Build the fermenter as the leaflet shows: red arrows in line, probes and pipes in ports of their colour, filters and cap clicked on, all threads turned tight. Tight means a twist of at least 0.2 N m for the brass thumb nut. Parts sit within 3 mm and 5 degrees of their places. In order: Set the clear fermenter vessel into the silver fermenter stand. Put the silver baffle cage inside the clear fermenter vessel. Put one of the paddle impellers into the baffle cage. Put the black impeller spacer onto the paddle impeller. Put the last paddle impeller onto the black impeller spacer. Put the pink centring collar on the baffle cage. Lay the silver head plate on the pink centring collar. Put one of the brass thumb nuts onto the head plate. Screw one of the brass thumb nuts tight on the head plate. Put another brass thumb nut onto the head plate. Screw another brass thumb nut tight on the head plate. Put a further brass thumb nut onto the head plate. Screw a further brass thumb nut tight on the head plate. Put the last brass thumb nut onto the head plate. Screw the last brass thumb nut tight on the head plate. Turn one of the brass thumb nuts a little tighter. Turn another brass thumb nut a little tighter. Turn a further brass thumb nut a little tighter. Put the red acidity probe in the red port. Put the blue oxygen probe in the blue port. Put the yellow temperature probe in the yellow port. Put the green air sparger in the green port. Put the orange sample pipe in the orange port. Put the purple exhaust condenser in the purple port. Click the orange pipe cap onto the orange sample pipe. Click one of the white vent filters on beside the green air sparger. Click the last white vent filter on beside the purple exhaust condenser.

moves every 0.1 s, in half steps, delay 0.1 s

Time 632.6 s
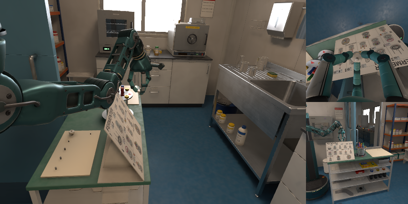C525 R496581457500600500431500428023t500480652i518510652m484509651e460560393

Ri478485486m520488488 B533497417
Ri478484486m520488488 B533497415
R500498497i478484486 B532497418
Ri478484486 B531498423
Ri478484485 B529498427
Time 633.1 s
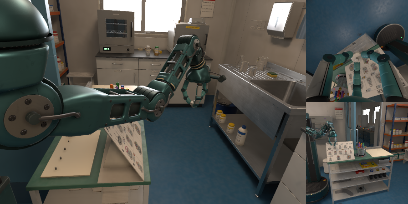C525 R552581429500600500412500452023t500480652i518510652m484509651e499560379

Ri478484485 B526498433
Ri478484485 B523498439
Ri478484486 B520499450
R496498501i478484486 B516499460
Ri478484486 B512499471
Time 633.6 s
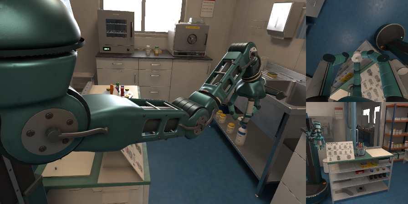C525 R586581399500600501404500472023t500480652i518510652m484509651e525560361

R496498505498498499500i478484486 B507499481
Ri478484486
R495498505i478484486
Ri478484486
Ri478484486
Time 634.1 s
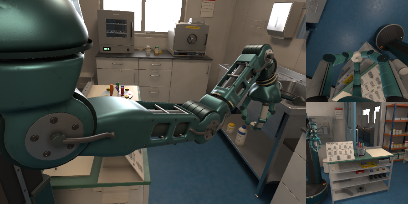C525 R592581393500600500403500475023t500480652i518510652m484509651e531560356

Ri478484486
Ri478484486
Ri478484486
R500500500i478484486
Ri478483486m519488489
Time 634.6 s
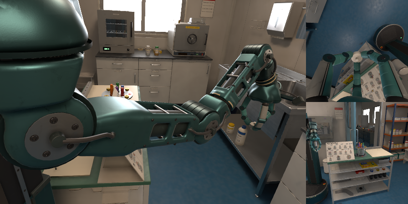C525 R592581393500600500403500475023t500480652i518510652m484509651e531560356

Ri478483486m519488489
Ri479483486m520488489 B500500500
Ri479483485m520488488 B502500502
Ri479483485m520488488 B505500506
Ri479483485m520488488 B510500512
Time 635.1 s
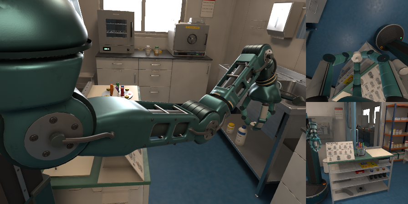C525 R592581393500600500403500475023t500480652i518510652m484509652e531560356

Ri479483486m520488488 B515500519
Ri479483486m520488488 B520501526
R502502501i479483486m520488488 B525501533
Ri479483486m520488488 B530501539
Ri479483486m520488488 B534502544
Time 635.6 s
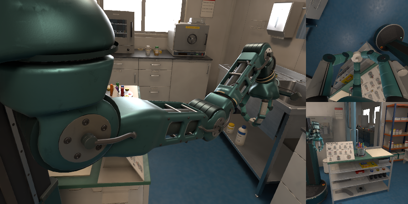C525 R595581403500600500406500467023t500480652i518510652m484509652e538560360

Ri479483486m520488488 B538502550
R501502503i479483486m520488488 B543503554
Ri479483486m520488488 B548503558
R501500503i479483486m520488488 B552504562
Ri479483486m520488488 B555504565
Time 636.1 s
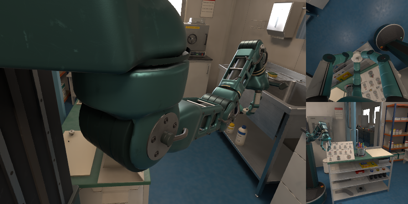C525 R598581425500600500413500450023t500480652i518510652m484509652e549560373

Ri479483486m520488488 B558505569
Ri479483486m520487488 B562505572
Ri479483486m520488488 B565505575
R500502503i479483486m520488488 B568506577
Ri479483486 B570506580
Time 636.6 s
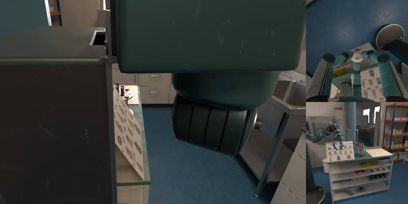C525 R594581456500600500429500429023t500480652i518510652m484509652e561560393

Ri479483486 B572506582
Ri479483486 B574506583
Ri479483486 B576507586
Ri479483486 B577507588
Ri479483486 B578507589
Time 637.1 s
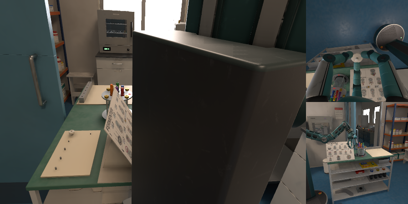C525 R583581487500600500451500413023t500480652i518510652m484509652e568560414

Ri479483486m519488489 B579507589
Ri479483486m519488489 B579507590
Ri479483486m519488489 B579508591
Ri479483485m519488488 B579508590
Ri479483486m519488489 B579507588
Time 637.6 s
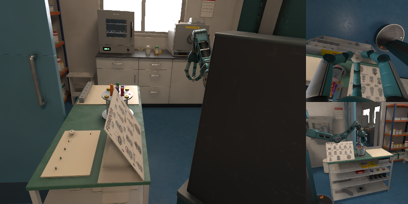C525 R556581520500600500486500401023t500480652i518510652m484509652e568560450

Ri479482486m519488489 B577507586
Ri479482486m519488489 B576507587
Ri479482486m519488489 B574507585
Ri479482486m519488489 B573507581
Ri479482485m519488488 B571506579
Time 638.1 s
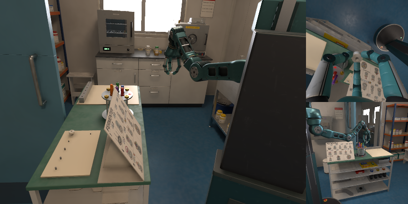C525 R525581540500600500517500401023t500480652i518510652m484509652e557560477

Ri479482485m519488488 B568506575
Ri479482486m519488489 B565505572
Ri479482486m519488489 B562505568
Ri479482486m519488489 B560504564
Rt501519491i479482486m519488489 B556504560
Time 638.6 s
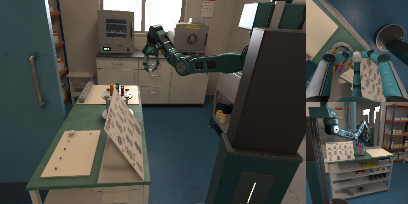C525 R496581548500600500541500409023t500480652i518510652m484509652e545560493

R500500500i479482486m519488489 B553503556
Ri479482486m519488489 B548503551
Rt501519490i479482485m519488489 B545502546
Rt501519490i479482485m519488489 B540502542
R501498498t501519490i479482485m519488489 B536501537
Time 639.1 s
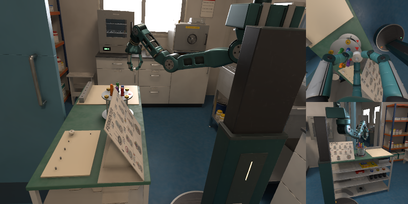C525 R472581550500600500559500419023t500480652i518510652m484509652e530560506

Rt501519490i479482485m519488489 B531501532
Rt501519490i479482485m519488489 B527501526
Rt501519490i479482485m519488489 B522501522
Rt501519490i479482485m519488489 B518500516
R503498500t501519490i479482485m519488489 B513500511
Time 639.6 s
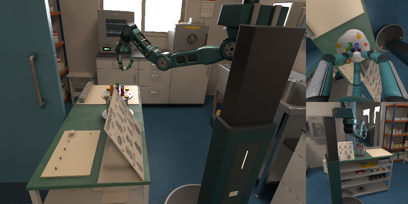C525 R457581549500600500568500427023t500480652i518510652m484509652e520560513

Rt501519490i479482485m519488489 B508500507
Rt501519490i479482485m518488489
Rt501519490i479482485m518488489
Rt501519490i479482485m518488489
Rt501519490i479482485m518488489
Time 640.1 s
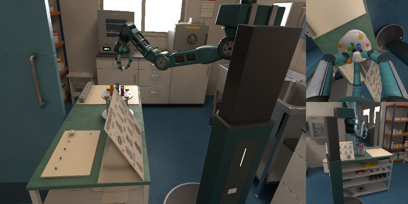C525 R457581550500600500569500427023t500480652i518510652m484509652e519560515

Rt501519490i479482485m518488489
Rt501519490i479482485m518488489
Rt501519490i479482485m518488489
Rt501519490i479482485m518488489
Rt501519490i479482485m518488489
